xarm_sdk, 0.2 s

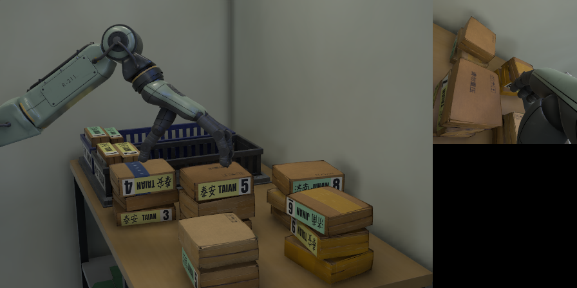R 456 -214 168, -11 -15 -98, 77 -64 1, 115, tips 20 -29 138, 27 142 138, 5 142 140, -16 143 135. Base. Camera -22 -1221 521, 46 84 -27, 88 -48 -1
arm.set_servo_cartesian([456.3, -214.3, 168.5, 179.6, 10.6, 50.5])
arm.set_gripper_position(850)
arm.move_thumb(19.9, -29.1, 137.6)
arm.move_index(27.3, 141.7, 138.1)
arm.move_middle(5.0, 142.0, 139.6)
arm.move_ring(-16.2, 142.6, 135.0)
base.move(0.0, 0.0, 0.0)

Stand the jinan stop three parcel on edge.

arm.set_servo_cartesian([455.3, -259.6, 168.5, 179.3, 11.5, 34.9])
arm.move_thumb(19.8, -29.3, 137.4)
arm.move_index(27.3, 141.5, 138.2)
arm.move_middle(5.0, 142.0, 139.7)
arm.move_ring(-16.2, 142.0, 134.8)
base.move(-0.1, 0.0, 0.0)
